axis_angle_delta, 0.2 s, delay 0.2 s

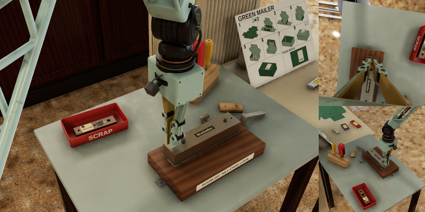R 629 380 128, 0 0 -100, -3 100 0, 7. Base. Camera 241 -161 778, 42 66 -63, 84 -54 0

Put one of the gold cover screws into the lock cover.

position: 0.0 0.0 -0.8; gripper: 0.0
base: 0.0 0.0 0.0
